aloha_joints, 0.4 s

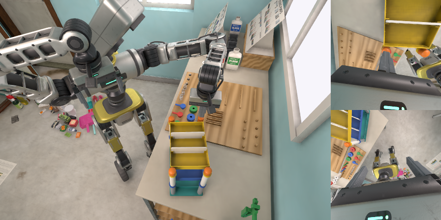R joints 156 26 -106 99 -30 98 -112, 281 -74 499, 0 0 -100, 0 -100 0, 110. L joints 111 54 -92 104 106 -102 10, 418 241 326, 0 0 -100, -67 -74 0, 0. Torso joints 467. Base. Camera 737 -102 929, -54 30 -78, 52 85 -4
[1.944, 0.935, -1.602, 1.812, 1.856, -1.779, 0.167, 0.00, 2.721, 0.448, -1.853, 1.722, -0.532, 1.710, -1.947, 1.00, 0.467, 0.000, 0.000, 0.000]

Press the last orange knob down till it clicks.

[1.901, 0.947, -1.616, 1.831, 1.820, -1.738, 0.165, 0.00, 2.718, 0.445, -1.854, 1.717, -0.533, 1.711, -1.949, 1.00, 0.467, 0.000, 0.000, 0.000]
